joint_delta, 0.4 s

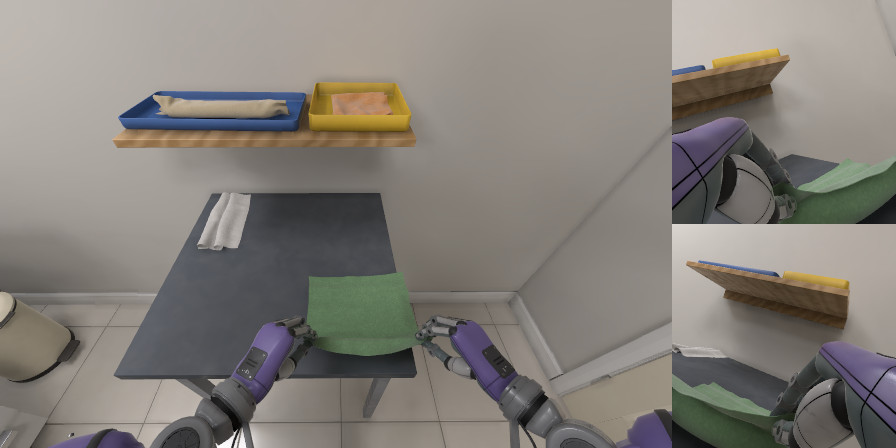R joints 55 77 -96 126 -82 -43 149, 353 -164 74, 45 49 -75, 78 19 59, 0, tips 15 45 122, 21 56 125, 5 54 124, -12 51 122. L joints 27 55 -64 129 -60 -38 108, 351 50 74, 46 -48 -75, -78 19 -60, 0, tips 15 -46 122, 20 -56 125, 4 -54 124, -12 -51 122. Torso joints 434. Base. Head 0 45. Camera 167 0 560, 71 0 -70, 0 -100 0

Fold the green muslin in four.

R568524540543746611414500t503515493i499488495m500496498r500499500 L606513490544787460394500t502486494i500511495m500504498r500500500 B500500500
